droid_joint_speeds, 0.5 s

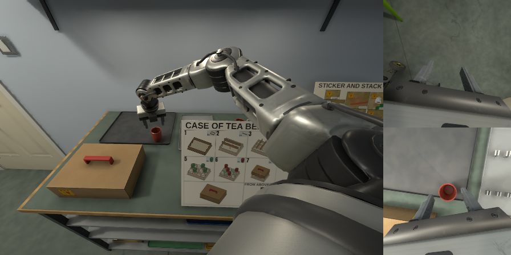R joints 97 29 -122 63 -87 57 -121, 620 -264 111, 28 -12 -95, -38 -92 0, 66. L joints 90 58 -99 54 -108 90 109, 475 586 164, -15 38 -91, 93 38 0, 66. Torso joints 442. Base. Head -41 39. Camera 105 -56 524, 58 -50 -64, -65 -76 0

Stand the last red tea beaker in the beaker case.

[-0.05, -0.02, -0.01, -0.04, -0.02, -0.04, 0.01, 0.40, 0.00, 0.00, 0.00, 0.00, 0.00, 0.00, 0.00, 0.40, 0.000, 0.000, 0.000, 0.000, 0.00, 0.00]
